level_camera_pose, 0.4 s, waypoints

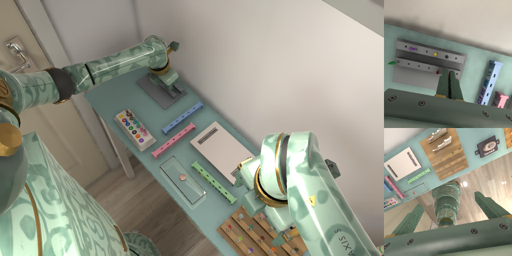R 127 565 156, 0 100 0, 48 0 -88, 110. L -75 883 681, 15 98 13, 68 -1 -73, 3. Base. Camera 932, 1 87 50, 100 -1 0
R532641289500600500548500412110 L481721420515598513568499427003 B500500500

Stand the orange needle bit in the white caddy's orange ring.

L480709418516598513568499426004
